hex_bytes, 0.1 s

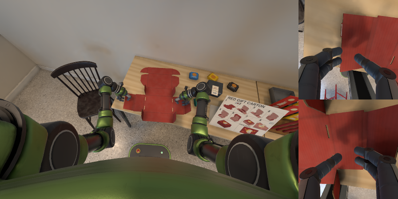R 250 840 386, -9 100 1, 99 9 -7, 24, tips 0 -21 145, 12 20 146, -12 20 146. L -193 839 419, 9 100 -1, 99 -9 -7, 24, tips 0 21 146, 12 -20 146, -12 -20 147. Base. Camera 1700, 0 90 44, 100 0 0

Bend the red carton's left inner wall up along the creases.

800800800800800800DEC800800800800800800800800800800800800800800800E398007EC800800800800800800800800800800
